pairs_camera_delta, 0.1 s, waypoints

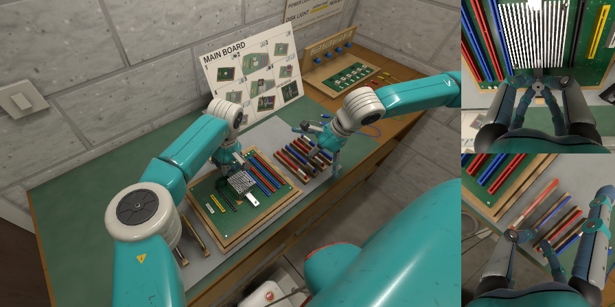R 252 2 705, -24 50 83, 78 -41 48, 13, tips 0 -14 123, 95 0 110, 0 13 123, -90 0 114. L -8 43 705, 2 61 79, -19 78 -60, 15, tips 0 14 123, 14 0 123, 0 -14 123, -14 0 122. Base. Camera 1521, -2 -61 -79

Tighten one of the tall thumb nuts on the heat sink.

R: position x=+0 y=+0 z=+0 grip=+1 thumb thumb_x=+0 thumb_y=+0 thumb_z=+0 index index_x=+2 index_y=+0 index_z=-2 middle middle_x=+0 middle_y=+0 middle_z=+0 ring ring_x=-4 ring_y=+0 ring_z=-4 | L: position x=-1 y=-6 z=-8 rotation rx=+0.1 ry=+0.0 rz=+0.0 grip=+5 thumb thumb_x=+0 thumb_y=+2 thumb_z=+0 index index_x=+3 index_y=+0 index_z=+0 middle middle_x=+0 middle_y=-3 middle_z=+0 ring ring_x=-3 ring_y=+0 ring_z=+0 | base forward=+1 left=+0 turn_left=+0.0
